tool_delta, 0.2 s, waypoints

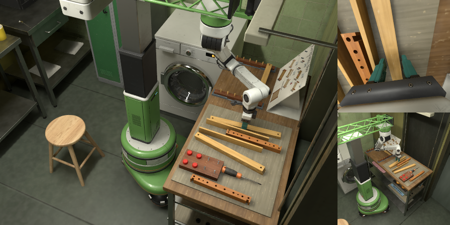R 417 1412 1211, 0 100 0, 33 0 94, 44. Base. Camera 2311, -1 73 68, 100 1 0

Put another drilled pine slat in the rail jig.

R500500502 B500500500
